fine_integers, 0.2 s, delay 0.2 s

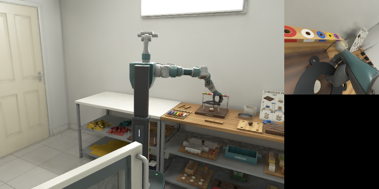R 527 -655 927, -1 -3 -100, 39 -92 2, 33, tips 15 21 125, 22 69 125, 4 70 125, -12 64 121, -28 66 109. Base. Camera -1766 -439 1523, 94 24 -23, 25 -97 1
52667,-65523,92688,30547,6162,-194,3343,1491,2144,12452,2175,6932,12542,406,7041,12543,-1208,6387,12145,-2758,6614,10910,0,0,0

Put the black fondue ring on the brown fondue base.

52575,-65571,91701,30585,6168,-202,1866,1709,5352,11439,1999,5221,12053,456,6040,12240,-1238,6130,11996,-2751,6599,10907,-2,5,-2
